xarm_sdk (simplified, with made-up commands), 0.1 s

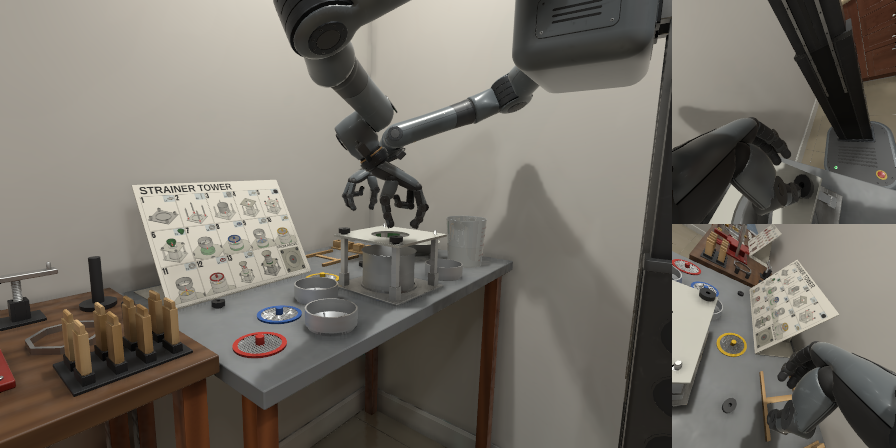R 625 -224 186, -1 -2 -100, 67 74 -2, 40, tips 16 18 123, 26 75 124, 6 75 125, -13 40 67. L 361 14 187, -1 1 -100, 74 67 0, 37, tips 17 -20 123, 26 -73 125, 6 -74 125, -13 -40 67. Base. Camera -35 775 312, 60 -79 -15, -80 -61 0
right.set_servo_cartesian([625.3, -224.4, 186.0, -178.9, 0.5, 137.6])
right.set_gripper_position(358)
right.move_thumb(16.4, 18.1, 123.4)
right.move_index(26.1, 74.9, 124.5)
right.move_middle(5.6, 75.2, 124.7)
right.move_ring(-13.1, 40.2, 66.8)
left.set_servo_cartesian([360.8, 13.8, 187.2, -179.8, -1.0, 132.0])
left.set_gripper_position(328)
left.move_thumb(17.2, -20.1, 123.1)
left.move_index(25.9, -73.1, 125.2)
left.move_middle(5.6, -74.1, 124.8)
left.move_ring(-13.1, -40.0, 66.7)
base.move(0.0, 0.0, 0.0)

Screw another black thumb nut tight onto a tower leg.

right.set_servo_cartesian([625.5, -224.8, 186.1, -178.9, 0.5, 137.7])
right.set_gripper_position(362)
right.move_thumb(16.1, 18.3, 123.4)
right.move_index(26.2, 74.7, 124.5)
right.move_middle(5.6, 75.5, 124.6)
right.move_ring(-13.2, 40.2, 66.9)
left.set_servo_cartesian([361.8, 14.3, 187.0, -179.8, -1.0, 141.5])
left.set_gripper_position(349)
left.move_thumb(17.2, -19.5, 123.5)
left.move_index(25.6, -74.5, 125.0)
left.move_middle(5.6, -75.1, 124.8)
left.move_ring(-13.4, -39.9, 66.8)
base.move(-0.2, 0.0, 0.0)
